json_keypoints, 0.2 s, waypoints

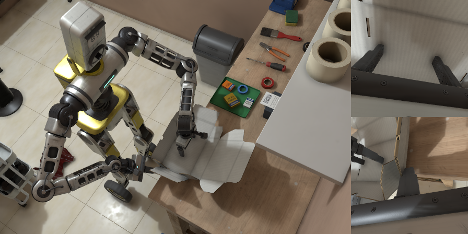R 399 -156 49, 64 46 -61, 33 -89 -32, 0. L 446 37 15, 1 0 -100, 3 -100 0, 100. Base. Camera 901 -566 1560, -33 39 -86, 85 52 -9
{"right": {"points": [321.4, -211.1, 122.5, 395.4, -147.4, 52.0, 401.9, -165.2, 45.6]}, "left": {"points": [445.6, 36.6, 135.0, 448.2, -23.2, 15.0, 444.4, 96.6, 15.1]}, "base": [0.0, 0.0, 0.000]}

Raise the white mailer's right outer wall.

{"right": {"points": [341.7, -193.1, 143.8, 406.4, -125.4, 68.0, 413.3, -143.2, 60.8]}, "left": {"points": [443.3, 36.2, 126.9, 444.2, -21.3, 5.6, 441.9, 98.6, 8.1]}, "base": [0.1, 0.0, 0.000]}
